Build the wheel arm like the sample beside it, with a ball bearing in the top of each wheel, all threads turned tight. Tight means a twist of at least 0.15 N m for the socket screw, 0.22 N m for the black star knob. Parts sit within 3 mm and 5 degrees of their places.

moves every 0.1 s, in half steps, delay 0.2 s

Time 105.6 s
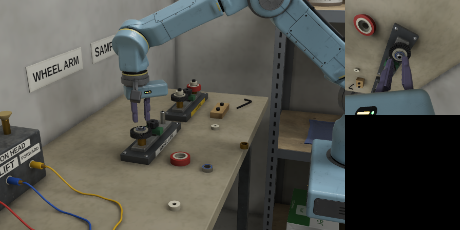C521 R481595487500600500405500470026e559517486

R535520389
R538534381
R536546382
R536556382
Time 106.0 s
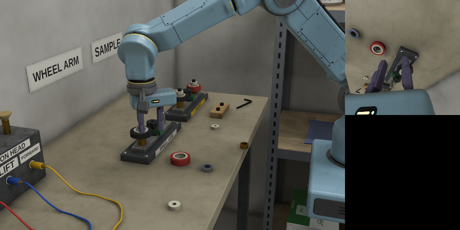C521 R487596468500600500405500470034e562516478

R537558384
R533552399
R526542418498500501500
R516530444
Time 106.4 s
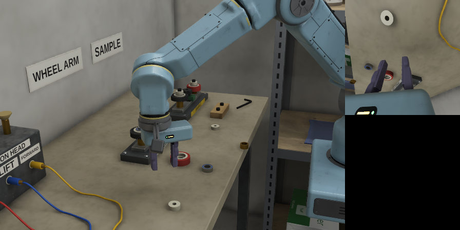C521 R496609439500600501405501470034e565521461

R511520466
R504508485
hold
R500500500
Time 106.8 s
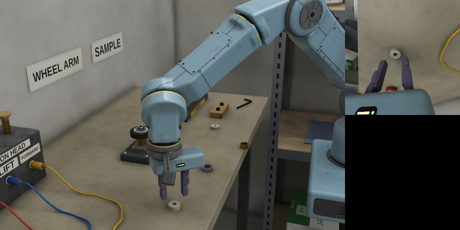C521 R499615429500600500405500470034e565524456

hold
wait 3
R500508500
R500518500
R502522499
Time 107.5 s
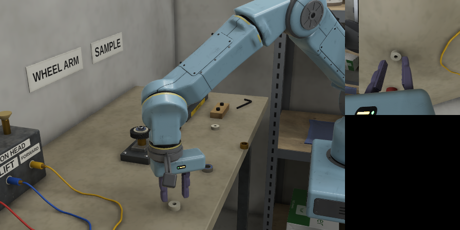C521 R499615428500600500405500470034e565524456

R503520501
R500514500
R498508501
R501504502
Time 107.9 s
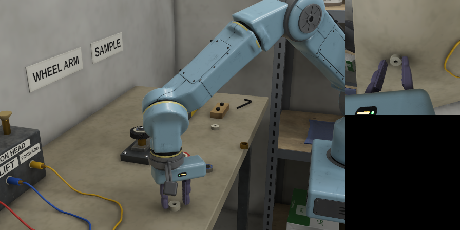C521 R500620428500600500405500470034e564526456

hold
R502500499
R502500499500500500466
hold
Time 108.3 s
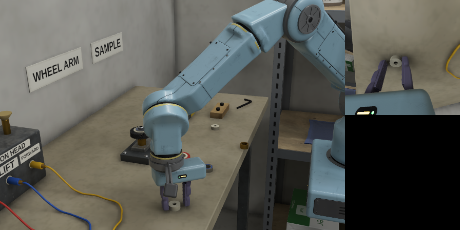C521 R500620429500600500405500470034e564526456

hold
hold
hold
hold
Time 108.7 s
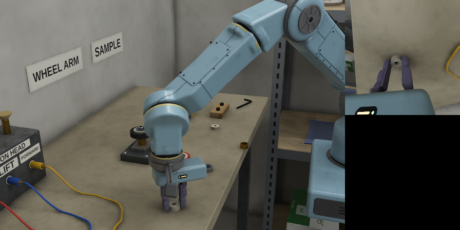C521 R500620429500600500405500470024e564526456

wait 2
R500492500
R499482503
R496468511
R492454526
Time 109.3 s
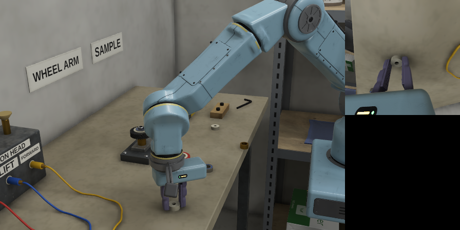C521 R500619429500600500405500470024e565525456

R483440550
R476430573
R469434596
R464440613
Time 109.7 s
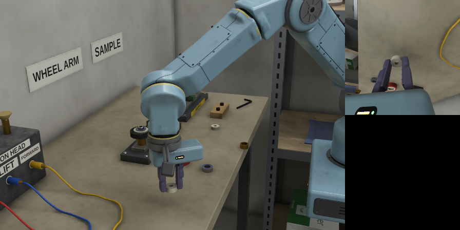C521 R497608436500600500405500470024e566519463

R460458619502500499500
R459472618
R459486618
R461496617
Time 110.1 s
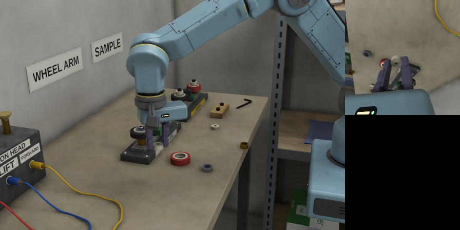C521 R489596461500600500405500470024e564515476

R466502604501500502500
R474506582
R482510557
R486516533
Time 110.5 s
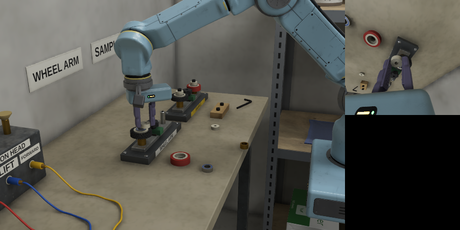C521 R482595485500600500405500470024e558517487

R493510514
hold
hold
hold
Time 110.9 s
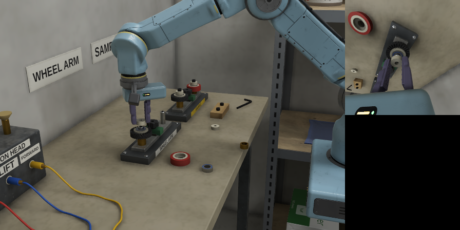C521 R479598491500600500405500470024e556519489

hold
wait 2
R500504500
R498508501
R497510499
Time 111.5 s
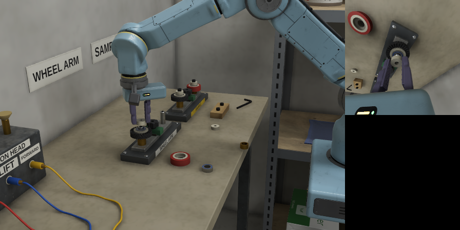C521 R479598491500600500405500470024e557519489

R499510498
R502512499
R500512500
R500510500
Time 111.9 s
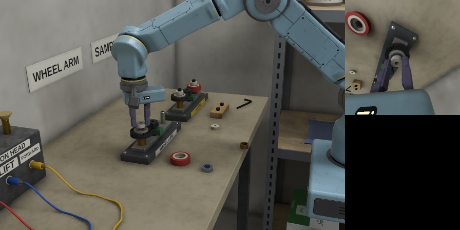C521 R479600491500600500405500470024e556520489

hold
hold
R497500499500500500510
R495500498
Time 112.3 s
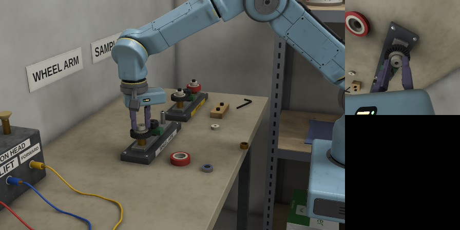C521 R479601491500600500405500470024e555520489

hold
hold
hold
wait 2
R500490500
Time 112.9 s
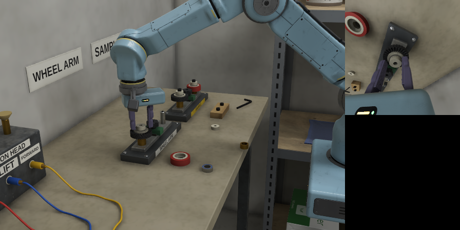C521 R478601491500600500405500470034e555521488

R500480500
R500472500
R501472502
R509482509499492498500
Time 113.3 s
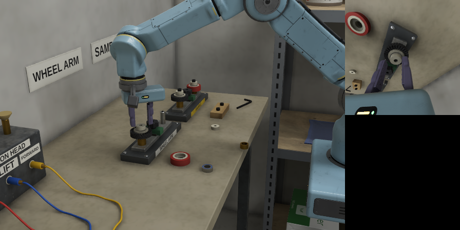C521 R478597491500600500405500470034e556520489

R518492520499484498500
R535498537500470500500
R552500555500454500487
R567504575500440500500
